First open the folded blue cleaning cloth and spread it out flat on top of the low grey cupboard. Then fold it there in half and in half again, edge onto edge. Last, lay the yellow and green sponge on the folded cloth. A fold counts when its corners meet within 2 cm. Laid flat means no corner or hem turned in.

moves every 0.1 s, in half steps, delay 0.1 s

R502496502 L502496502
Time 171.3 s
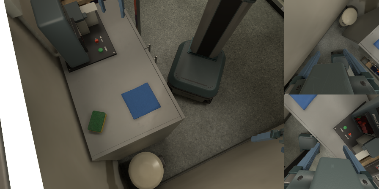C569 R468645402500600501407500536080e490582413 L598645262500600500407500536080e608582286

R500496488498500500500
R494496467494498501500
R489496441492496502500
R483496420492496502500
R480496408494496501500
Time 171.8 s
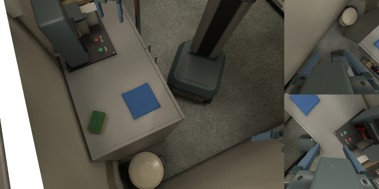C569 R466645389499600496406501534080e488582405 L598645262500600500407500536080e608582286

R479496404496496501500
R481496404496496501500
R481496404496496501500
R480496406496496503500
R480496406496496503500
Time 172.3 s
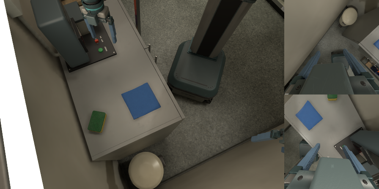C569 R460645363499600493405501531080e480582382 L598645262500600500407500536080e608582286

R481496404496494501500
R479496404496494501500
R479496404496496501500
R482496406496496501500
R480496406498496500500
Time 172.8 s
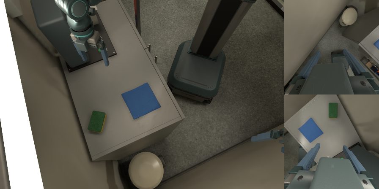C569 R454645336498600491403501526080e473582359 L598645262500600500407500536080e608582286

R479496404498496500500
R479496404496496503500
R482494406496494503500
R482494406498494500500
R480494406498496500500
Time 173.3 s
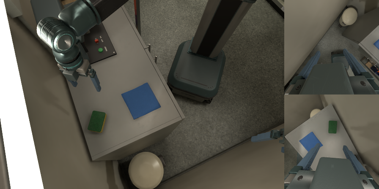C569 R448645309498599489402500521080e466582334 L598645262500600500407500536080e608582286

R483494420498496500500
R488494439
R495494462498498500500
R497494486
R500494500
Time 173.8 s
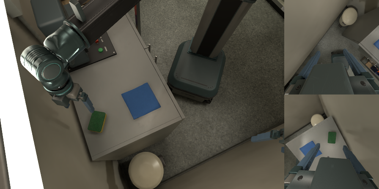C569 R444645294498599488402500519080e462582321 L598645262500600500407500536080e608582286

hold
hold
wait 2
R502498502 L500498502
R502506502e502510498 L500506502e500510498
R502516502e500522498 L502518502e500522498
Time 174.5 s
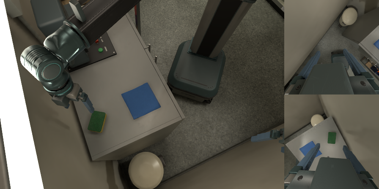C569 R444646295498599488402500519080e462583321 L598646262500600500407500536080e608583286

R500528502e500532498 L502528502e500532498
R500538502e499540496 L502538502e500540498
R500546502e499544496 L502548502e500544498
R502552502e499544494 L502552502e500544498
R502552502e501544494 L500552502e500544498
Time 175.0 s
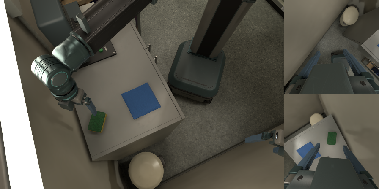C569 R444656295498599488402500519080e462594321 L598657262500600500407500536080e608594286

R502552502e501544496 L500554502e500544498
R502550502e500544498 L500552502e500544498
R502550502e500544498 L502552502e500544498
R500552502e499544496 L502554502e500544498
R500552502e499544496 L502554502e500544498
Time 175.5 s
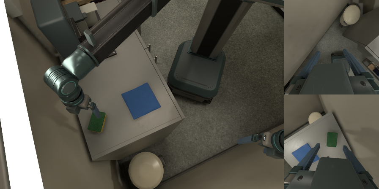C569 R444670295498599489402500519080e462606320 L598671262500600500407500536080e608606286

R500550502e500544498 L502552502e500544498
R502552502e500544498 L502554502e500544498
R502550502e502544498 L500552502e500544498
R502550502e502544498 L500552500e500544498
R500552502e499544496 L500552500e500544498
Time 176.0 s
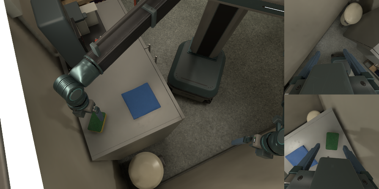C569 R444683295498599489402500519080e462619321 L598683262500600500407500536080e608619286

R500550502e499544496 L502552502e500544498
R502550502e500544498 L502552502e500544500
R502548502e502544498 L502548502e500544498
R502540502e500544500 L502542502e500544498
R500528502e500534500 L500530502e500534498
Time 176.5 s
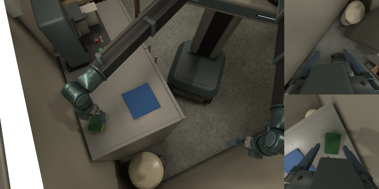C569 R444694295498599488402500519080e462631321 L598694262500600500407500536080e608631286

R500512502e500518498 L500514502e500518498
hold
hold
hold
R502502500e499508496 L502504502e500508498
R502518500e500524498 L502518502e500524498
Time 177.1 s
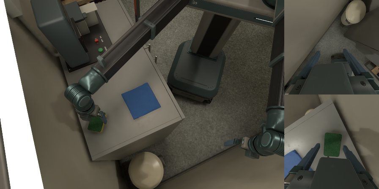C569 R444697295498599488402500519080e462634321 L598697262500600500407500536080e608634286

R500534502e500536498 L502534500e500536498
R500540502e500544498 L500540500e500544498
R500534502e500540498 L500536502e500540498
R502520502e502524498 L500520502e500524500
hold
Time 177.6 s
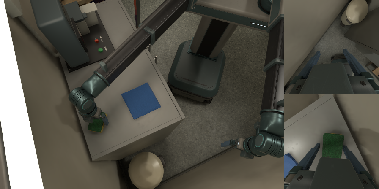C569 R444706295498599488402500519080e462644321 L598706262500600500407500536080e608644286

hold
L502494502
hold
hold
R500494502500500500497
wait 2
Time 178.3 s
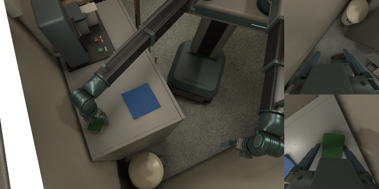C569 R444706295498599488402500519077e462644321 L598707262500600500407500536080e608644286

hold
R502494500500500502497
hold
R502494502500500500497
hold
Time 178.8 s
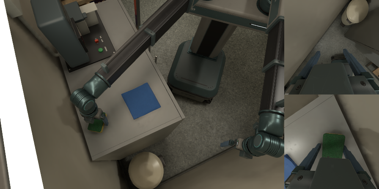C569 R444706295497599488402500519071e463644321 L598707262500600500407500536080e608644286

R500494502500500500497
hold
R500494502500500500497
hold
R502494502500500500497
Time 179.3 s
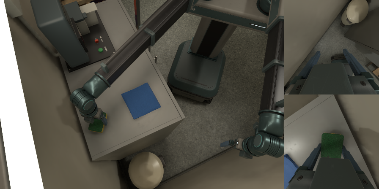C569 R444706295498599488402500519065e462644321 L598707262500600500407500536080e608644286

hold
R502494500500500500497
hold
R500494502500500500497
hold
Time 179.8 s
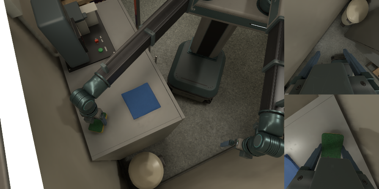C569 R444706295498599488402500519058e462644321 L598707262500600500407500536080e608644286

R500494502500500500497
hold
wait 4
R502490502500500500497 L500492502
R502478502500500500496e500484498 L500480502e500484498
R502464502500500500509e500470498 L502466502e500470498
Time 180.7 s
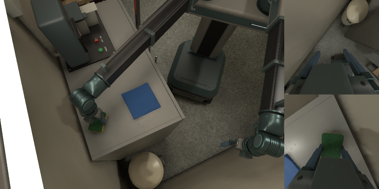C569 R444706295498599488402500519055e462642321 L598706262500600500407500536080e607642286

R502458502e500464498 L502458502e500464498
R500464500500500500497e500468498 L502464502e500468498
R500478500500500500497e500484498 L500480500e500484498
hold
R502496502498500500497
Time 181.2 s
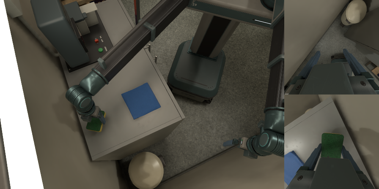C569 R444699295498599488402500519063e462636321 L598699262500600500407500536080e607636286

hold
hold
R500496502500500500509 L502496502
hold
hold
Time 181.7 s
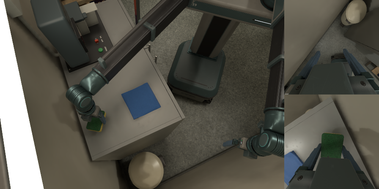C569 R444699295498599488402500519063e462636321 L598699262500600500407500536080e608636286

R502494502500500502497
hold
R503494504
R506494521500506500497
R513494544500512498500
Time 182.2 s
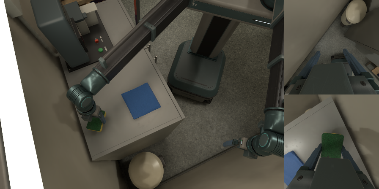C569 R445699296497599488402500521058e463636323 L598699262500600500407500536080e608636286

R522494571500518500497
R528494590500522500500
R531494600500524500500
R530494602500524500497
R530494600500524500500
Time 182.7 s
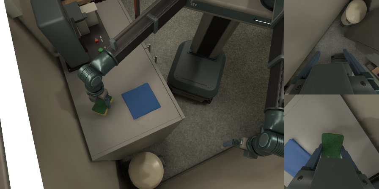C569 R452699323495599488409500542054e472636345 L598699262500600500407500536080e608636286

R531496600502524500500
R530496602502526500500
R530496600500526500500
R531496600500524500500
R532496602500524500500
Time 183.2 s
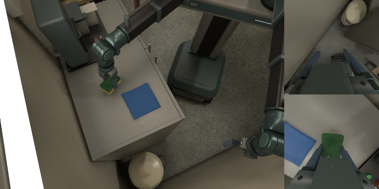C569 R460699347492599490420500561054e483636370 L598699262500600500407500536080e608636286

R530496602500526500500
R530496602502526500500
R530496600502524498500
R530496600500524500500
R530496602500524500500
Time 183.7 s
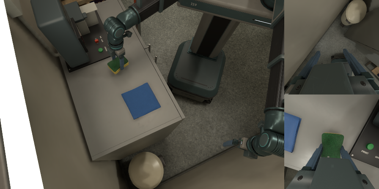C569 R468699375490599492437500578054e494636395 L598699262500600500407500536080e607636286

R532496602500524500500
R530498600502526500500
R529498596502524500500
R524498581500520500500
R518496562500516500500
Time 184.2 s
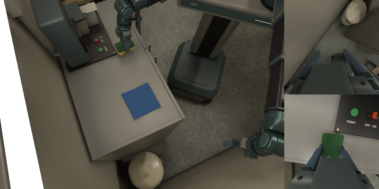C569 R476698401489599494456500590054e504636417 L598699262500600500407500536080e607636286

R511498535
hold
hold
hold
hold
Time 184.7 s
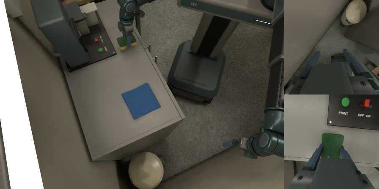C569 R477699405489599495459500591054e505636420 L598699262500600500407500536080e607636285

hold
R502506502e500510500 L502506502e500510500
R502520502e500524500 L502520502e500524500
R500532502e500536500 L500532502e500536500
R500534502e500536500 L500532502e500536500
R500522502e500524500 L500522502e500524500
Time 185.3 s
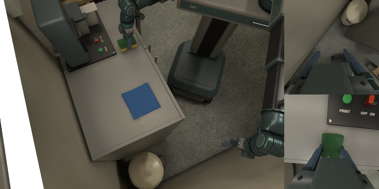C569 R477706405489599495459500591054e505642420 L598706262500600500407500536080e607642286

hold
hold
hold
hold
R502496500500500500526
hold
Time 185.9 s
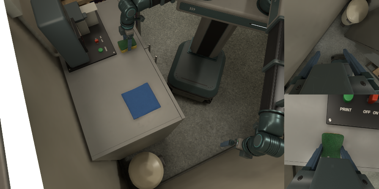C569 R477706405489599495459500591054e505644420 L598706262500600500407500536080e607644286

hold
hold
hold
hold
hold
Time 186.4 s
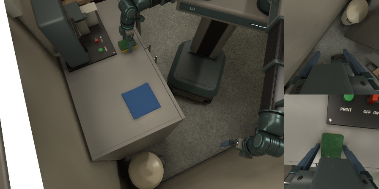C569 R477706405489599495459500591080e505644420 L598706262500600500407500536080e607644286

hold
R500494502 L502492502
R500480502e500484502 L502480502e500484500
R502466502e502470502 L502466500e500470500
R502458502e502462500 L502458500e500462498
R502462502e500466500 L502462502e500466500
R500476502e500480500 L500476502e500480500
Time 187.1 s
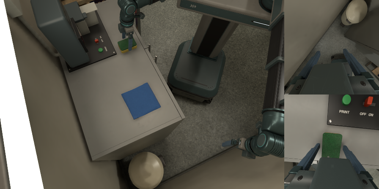C569 R477698405489599495459500591080e505636420 L598699262500600500407500536080e608636286

hold
hold
hold
hold
R504496491499492504500 L493496505493502507500
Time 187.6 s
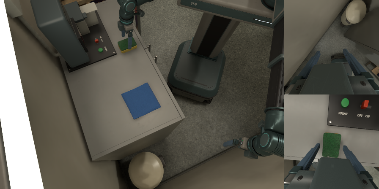C569 R477698405489599495459500591080e505635420 L598698262500600500407500536080e607635286

R506494478499482506497 L483494507487504517496
R507494464500468510500 L472492512482508522500
R509492449501456514495 L460488512479512520493
R509492443503448516500 L454488515483514518500
R509492441505446515497 L452486515485514515497
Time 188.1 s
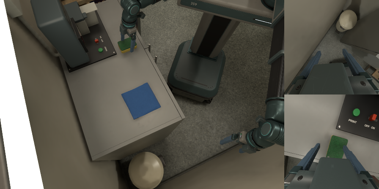C569 R478697395482598492436495576075e511635413 L590697264485598487410492543073e609635297

R511492439505446515500 L450488516486512513500
R511492439505448515500 L448486516487512509497
R511492439507448515500 L450486516487514509500
R511492439509446515496 L450486516487514509497
R511492439509446515500 L450488516489512506500
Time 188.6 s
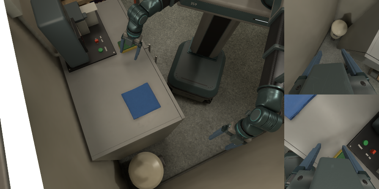C569 R480696378474596487408480534069e516635402 L576694268473594478417489555064e604635306

R511492439509448515500 L450488516489512506497
R511492439509448515500 L450486516489514506500
R511492439511448514496 L452486515489512504496
R509492439511448514500 L450486516489512504500
R509492439511448516500 L450486516489512504497
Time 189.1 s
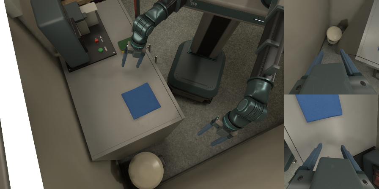C569 R483694361469594482407467484065e519635389 L562692272465590472425492566057e596635313

R511490439511448516500 L450486516489512504500
R511490439513448516496 L450488516488512502497
R511492439513448516500 L450488516488512502500
R511492439513448516500 L450486516488512502497
R511490439514450518500 L450486516490512502500
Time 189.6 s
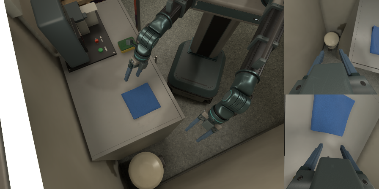C569 R485693344466591478433460438061e522635376 L548689276460585467433497574048e586635319

R511490439514450518496 L450486516490512502497
R511492439514450518500 L450486516488512502500
R511492439516450517500 L448486516488512502497
R511490439516450517500 L448486516490512502500
R511490439516450517496 L450486516490510502497
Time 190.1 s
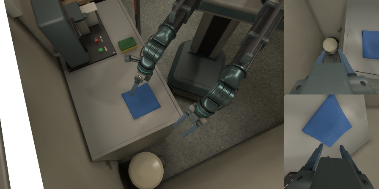C569 R488691325463589473481465408057e524635363 L532686281454581463443505582042e577635324

R511490439516450519500 L450486516488510500500
R511490439516450519500 L450486516488512500497
R509490439514450520500 L450488516488512500500
R511492441514452520497 L452486515490510502500
R509492451513462516500 L462488513492508502500
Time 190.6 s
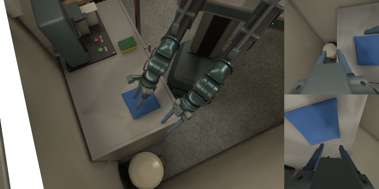C569 R490690308461586468531480407050e527635349 L518684285450577460452514586036e567635328

R507492464511472512500 L471490510494506499500
R505494483505484507500 L487492507496504499500
L496494503498502500497
L502494502500500500497
L502496502500500500497
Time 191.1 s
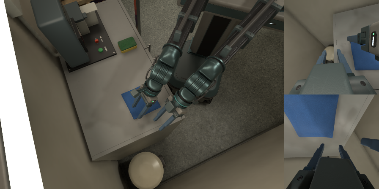C569 R491689303460586468544487411050e527635345 L514683286449575459454517587036e564635330

hold
hold
hold
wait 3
R500506502e498510498 L500506502e500510498
R500522502e498526498 L500522502e500526498
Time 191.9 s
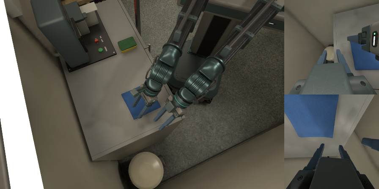C569 R491691303460586467544487411050e527636345 L514684286449575459454517587033e564636330

R502536500e498538498 L502536502e500538498
R502540500e500542498 L502538500e500542498
R502530502e500534500 L502530500e500534498
R502514502e500518500 L500514502e500518500
hold
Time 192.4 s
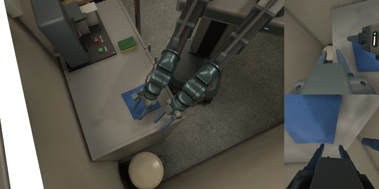C569 R491699303460586467544487411050e527645345 L514693286449575459454517587033e564645330

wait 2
L502496502
hold
R500502500504500497500
R500508500511500494500
R498516498518502488500
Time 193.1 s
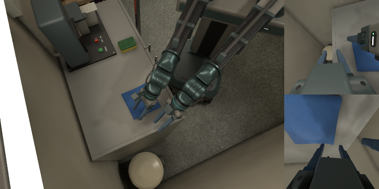C569 R491700303461587469544488411050e526645343 L514692286449575459454517587033e564645330

R499520496522502486500
R497520496523500481500
R500518498520500478500
R500512498517500481500
R500506500511500486500
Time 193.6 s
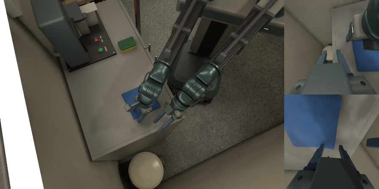C569 R490706302476596487542498409050e516645330 L514692286449575459454517587033e564645330

R500502500506500491500
hold
R502496502
hold
hold
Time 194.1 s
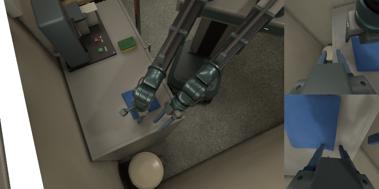C569 R490707301482598491542500409050e513645329 L514692286449575459454517587033e564645330

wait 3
R502498502 L502498502
hold
R500498500 L502498500
L500498500
hold
hold
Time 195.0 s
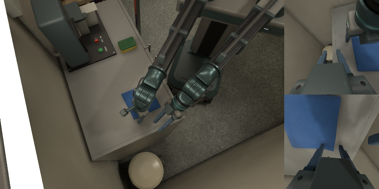C569 R490707301481598492542500409050e514645328 L514693286449575459454517587033e564645330

R502498500498500500497
R502496502496500503500
R500494502495500505485
R500494502495500505500
R500494502497500505479
hold
